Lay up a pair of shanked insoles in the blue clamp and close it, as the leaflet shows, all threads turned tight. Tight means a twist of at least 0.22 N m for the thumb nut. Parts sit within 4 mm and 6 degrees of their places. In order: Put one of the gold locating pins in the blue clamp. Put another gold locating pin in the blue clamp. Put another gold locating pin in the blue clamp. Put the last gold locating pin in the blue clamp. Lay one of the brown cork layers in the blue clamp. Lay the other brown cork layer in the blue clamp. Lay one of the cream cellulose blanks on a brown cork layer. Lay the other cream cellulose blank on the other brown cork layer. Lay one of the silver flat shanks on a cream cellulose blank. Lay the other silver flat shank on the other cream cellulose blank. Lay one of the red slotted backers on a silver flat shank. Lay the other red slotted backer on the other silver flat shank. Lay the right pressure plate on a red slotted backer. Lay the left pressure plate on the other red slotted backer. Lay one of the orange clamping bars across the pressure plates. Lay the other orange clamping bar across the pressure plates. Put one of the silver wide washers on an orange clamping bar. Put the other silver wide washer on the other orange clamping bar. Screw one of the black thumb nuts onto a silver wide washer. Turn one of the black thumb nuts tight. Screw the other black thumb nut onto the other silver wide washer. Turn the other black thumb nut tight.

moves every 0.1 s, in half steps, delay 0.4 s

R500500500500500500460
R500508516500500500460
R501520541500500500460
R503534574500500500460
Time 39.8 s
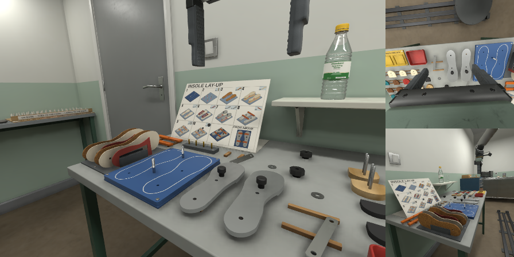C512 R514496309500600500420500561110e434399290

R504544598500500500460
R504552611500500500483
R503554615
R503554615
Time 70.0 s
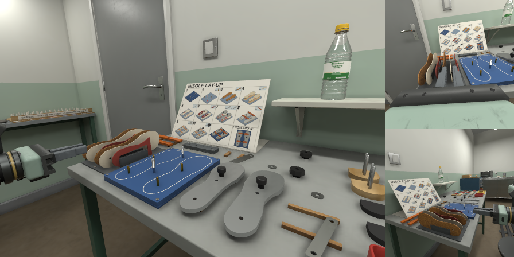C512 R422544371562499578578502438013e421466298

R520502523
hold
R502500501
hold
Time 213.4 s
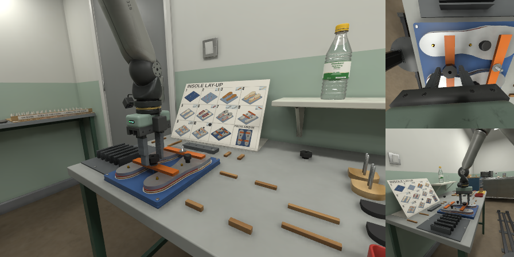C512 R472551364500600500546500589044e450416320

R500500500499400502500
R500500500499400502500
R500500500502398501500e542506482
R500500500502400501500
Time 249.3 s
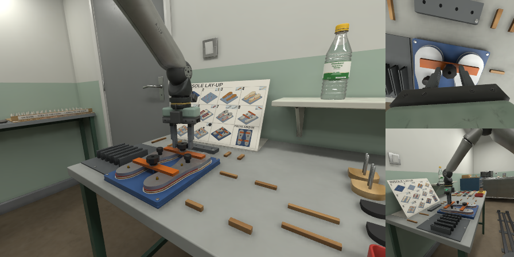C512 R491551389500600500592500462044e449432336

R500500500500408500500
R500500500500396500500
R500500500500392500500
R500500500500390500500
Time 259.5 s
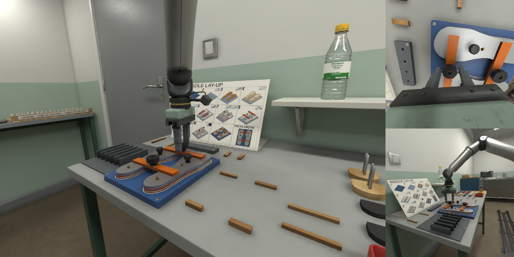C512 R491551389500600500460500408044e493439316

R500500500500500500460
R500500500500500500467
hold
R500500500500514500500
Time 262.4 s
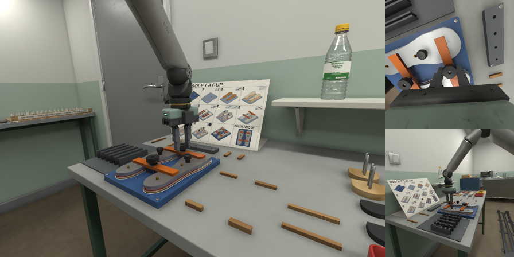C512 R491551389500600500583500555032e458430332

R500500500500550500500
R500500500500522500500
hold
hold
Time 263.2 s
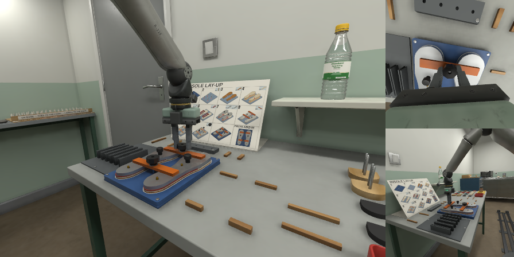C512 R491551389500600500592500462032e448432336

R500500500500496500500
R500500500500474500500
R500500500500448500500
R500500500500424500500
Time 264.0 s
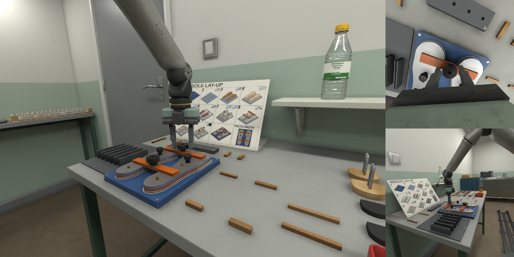C512 R491551389500600500599500488044e450432335

R500500500500398500500
R500500500502398501500
R500500500502400501500
R500500500500400500500
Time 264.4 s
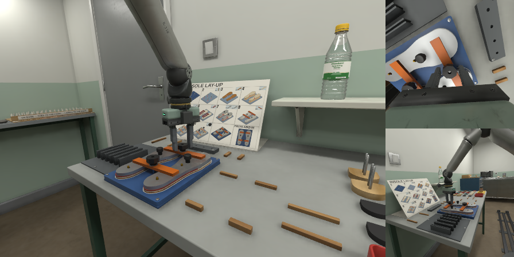C512 R491551389500600500580500560044e458430332

R500500500500398500500
R502500501500398500500
R500500500500400500500e539506483
R500500500500400500500
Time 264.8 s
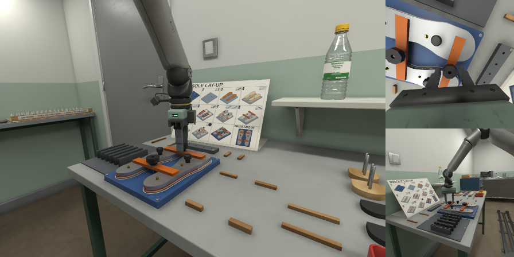C512 R491551389500600500516500599044e465430329

R501500498500398500500
R500500500500398500500
R500500500500398500500
R500500500500400500500
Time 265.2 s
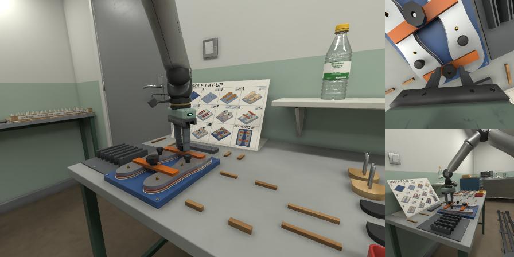C512 R491551389500600500435500576044e474431324

R500502500500400500500
R500502500500400500500
R500500500500400500500e535516482
R500500500500398500500
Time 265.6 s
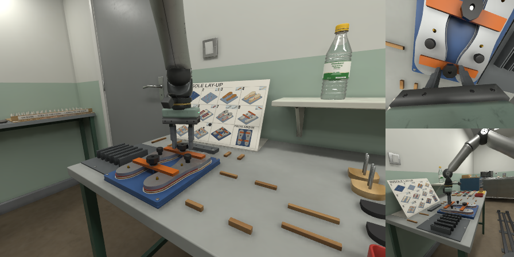C512 R491551389500600500402500518044e480433322

R500500500500402500500
R500500500501416498500
R500500500501434498500
R500500500500464500500
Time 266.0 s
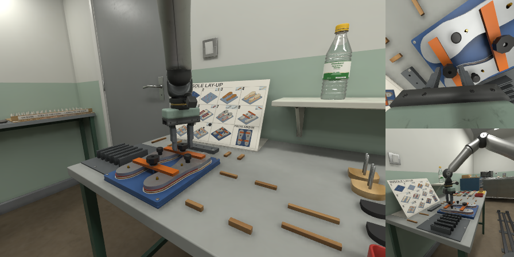C512 R491551389500600500417500444044e487436319

hold
hold
R500500500500500500460
R500500500500500500460
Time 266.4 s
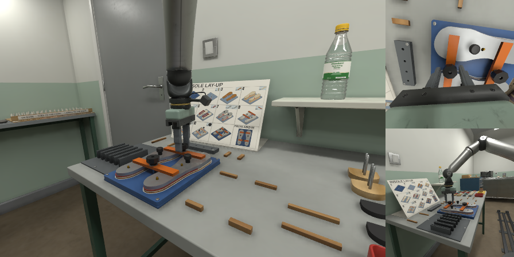C512 R491551389500600500460500408044e492439316

R500500500500500500464
hold
R500500500500504500500
R500500500500526500500
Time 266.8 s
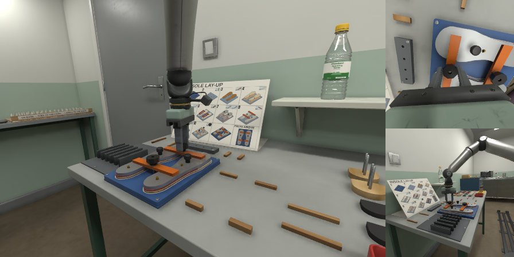C512 R491551389500600500462500407033e493439316

R500500500500552500500e491494505
R500500500500578500500
R500500500500594500500
R500500500500600500500
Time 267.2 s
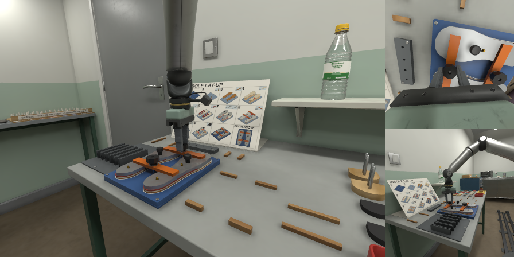C512 R491551389500600500459500409032e492439316

R502500501500602500500
R502500501500602500500
R502500501500602500500
R502500501500602500500
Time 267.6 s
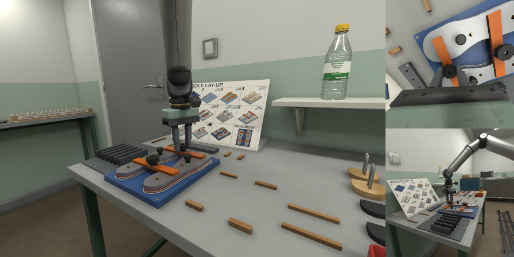C512 R491551389500600500414500449032e488437318

R502500501500602500500
R502500501500602500500e472492513
R502500501500602500500
R502500501500602500500
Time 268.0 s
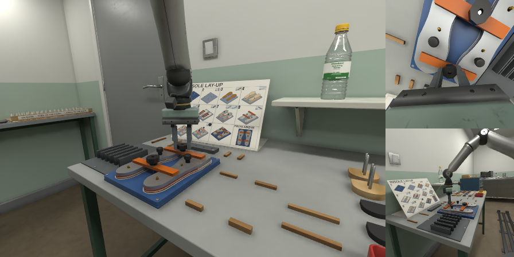C512 R491551389500600500403500524032e481433321

R502500501500602500500
R502500501500602500500
R502500501500602500500
R502500501500602500500
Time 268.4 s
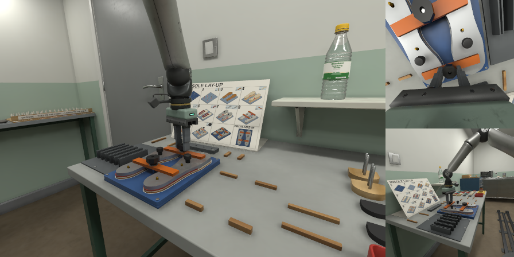C512 R491551389500600500448500585032e474431325

R502500501500602500500
R502500501500602500500e472500513
R500500500500604500500
R500500500500604500500
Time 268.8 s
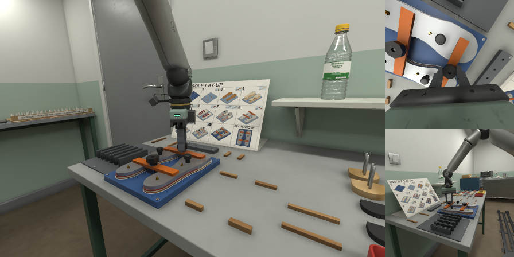C512 R491552389500600500523500597032e466430328

R500500500500598500500
R500500500498570499500
R500500500500470500500
hold
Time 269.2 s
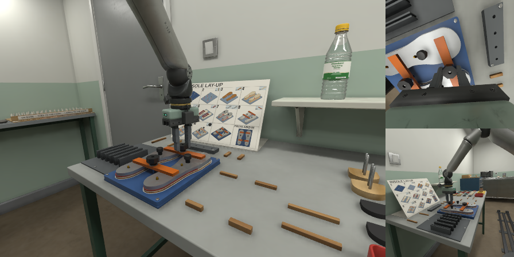C512 R491552389500600500584500554032e459430332

hold
hold
hold
R500500500500496500518
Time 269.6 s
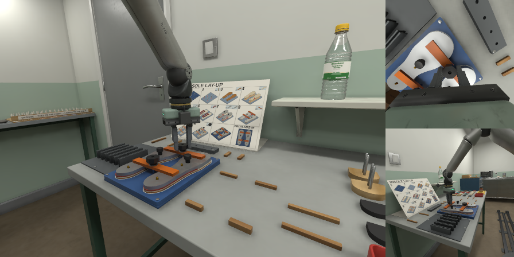C512 R491552389500600500592500540032e456431333

hold
hold
hold
R500488500
R500462500
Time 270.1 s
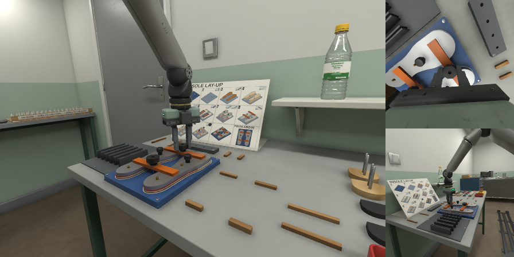C512 R491552389500600500591500541041e456431333

R497430498
R493402492
R491386485
R485382478
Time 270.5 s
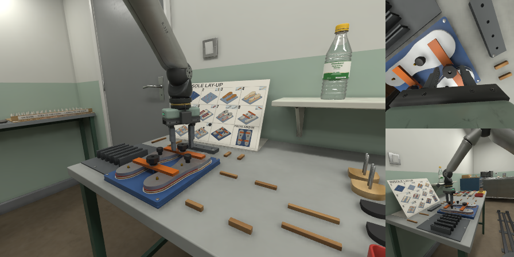C512 R491551389500600500591500542050e456430332

R481394475
R486416479
R493446487
R494478495
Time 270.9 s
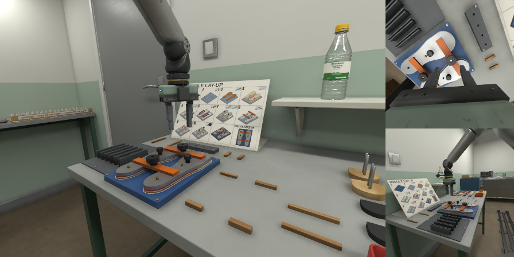C512 R489531387500600501591500542050e452419324

hold
R500502500
hold
hold
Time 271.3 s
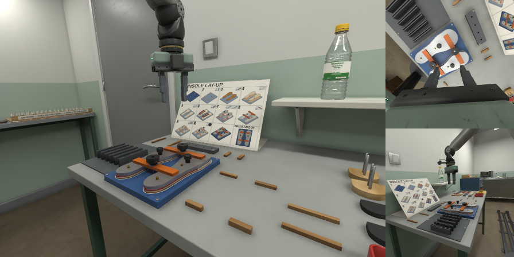C512 R486512383500600501591500542050e447410314

hold
R502500501
hold
hold
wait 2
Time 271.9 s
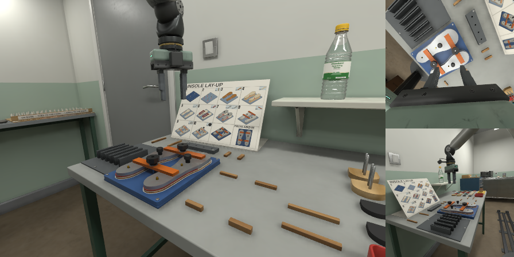C512 R486512383500600500591500542050e447410313

hold
hold
hold
hold
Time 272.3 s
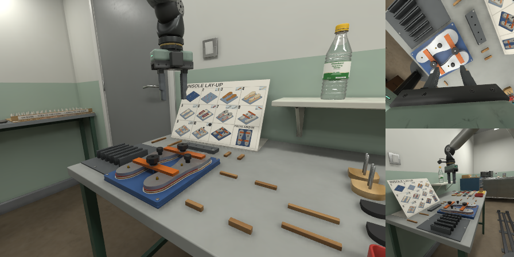C512 R486511383500600500591500542050e447410313

hold
hold
hold
hold
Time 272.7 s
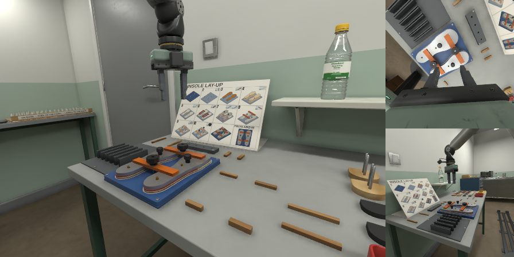C512 R486512383500600500591500542050e447410313

done
